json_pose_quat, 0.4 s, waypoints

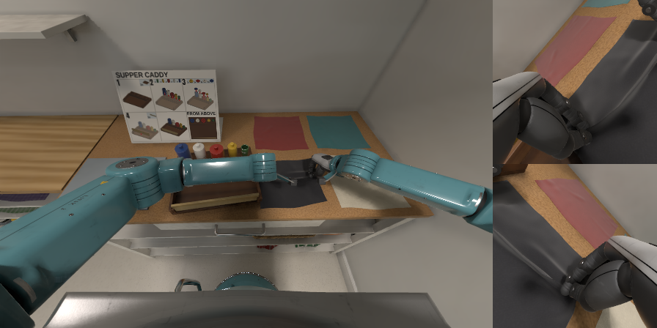R 497 -254 834, 0 1 -100, 99 14 0, 0, tips 13 53 119, 21 46 122, 4 59 126. L 496 -71 834, 2 0 -100, -99 14 -2, 0, tips 16 -34 123, 21 -47 124, 4 -44 124. Base. Head 0 52. Camera 144 0 1356, 62 0 -79, 0 -100 0
{"right": {"position": [0.497, -0.254, 0.834], "rotation": [0.000, -0.655, -0.756, -0.004], "gripper": 0.000, "thumb": [0.013, 0.053, 0.119], "index": [0.021, 0.046, 0.122], "middle": [0.004, 0.059, 0.126]}, "left": {"position": [0.496, -0.071, 0.834], "rotation": [0.006, -0.656, 0.755, -0.008], "gripper": 0.000, "thumb": [0.016, -0.034, 0.123], "index": [0.021, -0.047, 0.124], "middle": [0.004, -0.044, 0.124]}, "base": [0.000, 0.000, 0.000], "head": [0.002, 0.907]}

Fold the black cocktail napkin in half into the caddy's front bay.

{"right": {"position": [0.495, -0.253, 0.856], "rotation": [-0.004, -0.654, -0.756, -0.007], "thumb": [0.019, 0.073, 0.108], "index": [0.019, 0.033, 0.114], "middle": [0.005, 0.044, 0.119]}, "left": {"position": [0.496, -0.072, 0.855], "rotation": [0.007, -0.661, 0.751, -0.010], "thumb": [0.020, -0.067, 0.107], "index": [0.018, -0.024, 0.112], "middle": [0.005, -0.034, 0.118]}, "base": [0.000, 0.001, 0.000], "head": [0.000, 0.907]}
